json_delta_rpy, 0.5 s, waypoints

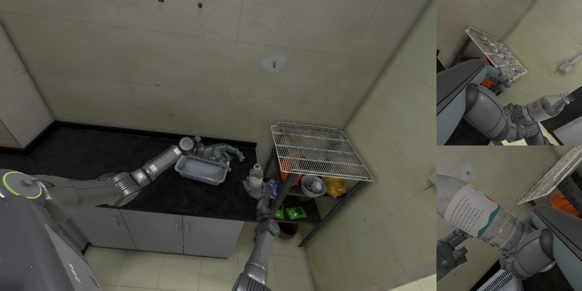R 805 111 245, 9 99 -9, 99 -8 15, 8, tips 17 36 147, 25 62 148, 5 61 147, -14 59 145, -33 106 130. L 772 190 331, 3 -97 -22, -100 -3 0, 80, tips 18 -9 148, 28 -108 149, 7 -107 149, -12 -48 79, -25 -47 71. Camera 199 -145 1038, 58 45 -68, 68 -72 10

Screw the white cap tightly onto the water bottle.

{"right": {"position": {"x": 12.2, "y": -8.5, "z": -1.8}, "rotation": {"roll": -2.4, "pitch": 0.3, "yaw": -1.9}, "grip": 0.00, "thumb": {"thumb_x": 2.2, "thumb_y": 10.1, "thumb_z": -2.0}, "index": {"index_x": -1.0, "index_y": -7.5, "index_z": -2.2}, "middle": {"middle_x": 0.0, "middle_y": 0.1, "middle_z": -0.1}, "little": {"little_x": 0.2, "little_y": 0.2, "little_z": 0.2}}, "left": {"position": {"x": -56.6, "y": 124.5, "z": -43.2}, "rotation": {"roll": 17.6, "pitch": 12.4, "yaw": 11.3}, "grip": 0.48, "thumb": {"thumb_x": 0.0, "thumb_y": -10.6, "thumb_z": 0.0}, "index": {"index_x": 0.0, "index_y": 15.3, "index_z": -0.1}, "middle": {"middle_x": 0.0, "middle_y": 15.3, "middle_z": 0.1}, "ring": {"ring_x": -0.1, "ring_y": -0.2, "ring_z": -0.3}, "little": {"little_x": 0.4, "little_y": 0.1, "little_z": 0.0}}}
